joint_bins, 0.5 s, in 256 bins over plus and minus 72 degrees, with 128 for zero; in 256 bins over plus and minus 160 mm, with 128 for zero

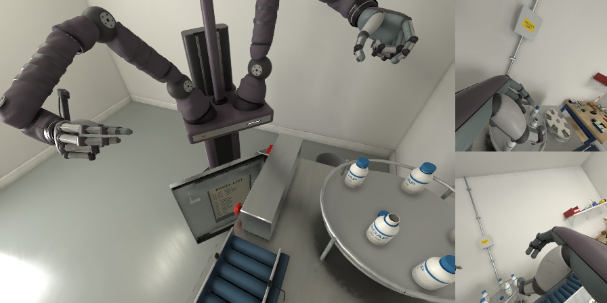R joints 47 13 10 87 84 80 -56, 557 -360 1316, 27 94 -20, 85 -14 51, 49, tips 15 11 140, 24 75 141, 6 75 141, -9 32 70, -23 31 63. L joints 49 -14 51 110 16 10 46, 616 224 1378, 62 -65 -44, -73 -68 -4, 28, tips 15 -11 140, 15 -74 141, 7 -35 80, -9 -32 71, -22 -31 63. Torso joints 588. Camera 968 -219 1574, -70 16 -69, 31 95 -10

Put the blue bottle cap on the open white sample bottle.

126 130 129 125 123 130 125 86 128 130 128 128 124 127 128 124 127 128 128 128 128 128 127 148 136 151 126 97 129 150 52 128 125 128 128 133 127 128 128 128 128 128 127 128 127 128 128
